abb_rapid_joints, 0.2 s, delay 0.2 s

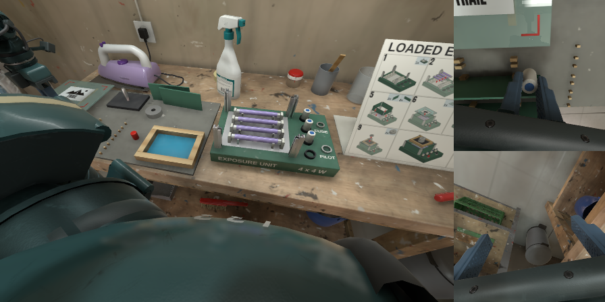R joints 103 92 -82 131 -77 106 -110, 290 -367 162, 1 -1 -100, 49 87 0, 110. L joints 93 110 -87 66 -93 95 -35, 166 749 89, 0 0 -100, 15 -99 0, 19. Torso joints 382. Base. Head 36 50. Camera 92 45 425, 52 38 -77, 59 -81 0
T_ROB_R: MoveAbsJ [103.4,91.7,-82.0,131.1,-76.7,106.2,-109.7], vmax, fine, tool0;
T_ROB_R: g_MoveTo 110.0;
T_ROB_L: MoveAbsJ [92.8,109.8,-87.1,66.1,-93.1,94.7,-34.9], vmax, fine, tool0;
T_ROB_L: g_MoveTo 19.3;
Set_torso [381.9];
Set_base [0.0,0.0,0.0];
Set_head [36.0,50.1];

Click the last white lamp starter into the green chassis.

T_ROB_R: MoveAbsJ [103.3,91.8,-82.4,131.3,-77.0,105.8,-109.8], vmax, fine, tool0;
T_ROB_L: MoveAbsJ [91.7,112.5,-78.2,83.5,-92.3,103.2,-23.1], vmax, fine, tool0;
T_ROB_L: g_MoveTo 0.4;
Set_torso [383.9];
Set_base [-0.1,0.1,0.0];
Set_head [35.8,50.1];
